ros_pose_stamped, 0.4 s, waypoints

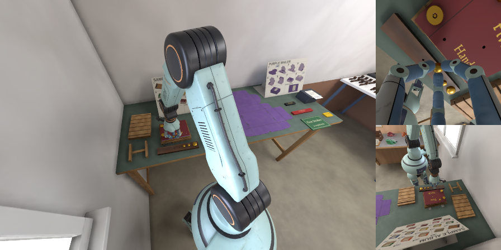R 420 -91 92, -1 0 -100, -14 -99 0, 13, tips 0 -15 146, 12 7 146, -13 7 146. Base. Head -43 50. Camera 26 157 731, 47 -45 -76, -69 -73 0
pose: {position: {x: 0.4199, y: -0.0908, z: 0.0921}, orientation: {x: -0.998, y: 0.069, z: 0.004, w: 0.000}}
gripper: {position: 0.0127}
thumb: {thumb_x: 0.0000, thumb_y: -0.0146, thumb_z: 0.1458}
index: {index_x: 0.0119, index_y: 0.0069, index_z: 0.1463}
middle: {middle_x: -0.0129, middle_y: 0.0073, middle_z: 0.1463}
base: {forward: 0.0000, left: 0.0000, turn_left: 0.000}
head: {pan: -0.757, tilt: 0.865}

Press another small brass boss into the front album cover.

pose: {position: {x: 0.4534, y: -0.0914, z: 0.0776}, orientation: {x: -1.000, y: -0.031, z: 0.002, w: 0.002}}
gripper: {position: 0.0000}
thumb: {thumb_x: 0.0000, thumb_y: -0.0114, thumb_z: 0.1445}
index: {index_x: 0.0070, index_y: 0.0038, index_z: 0.1438}
middle: {middle_x: -0.0071, middle_y: 0.0047, middle_z: 0.1438}
head: {pan: -0.755, tilt: 0.865}
